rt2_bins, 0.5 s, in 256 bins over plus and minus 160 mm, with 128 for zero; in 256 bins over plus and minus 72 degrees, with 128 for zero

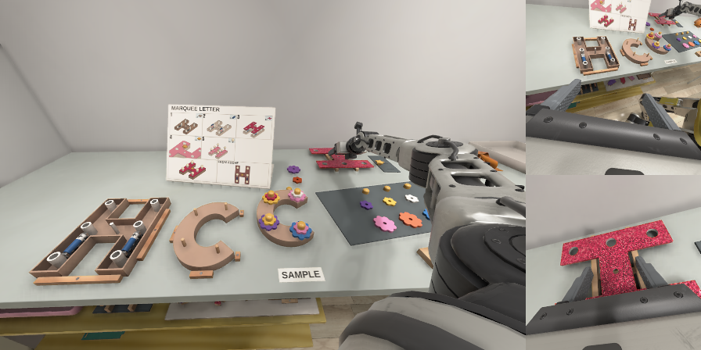R 510 -768 39, 65 -43 -62, -55 -83 0, 76. L 348 327 222, 41 -72 -56, -87 -50 0, 110. Base. Head -35 33. Camera 113 -51 403, 68 -48 -55, -58 -82 0

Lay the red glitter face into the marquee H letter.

0 128 128 121 128 128 128 78 128 128 128 128 128 128 0 128 128 128 128 128
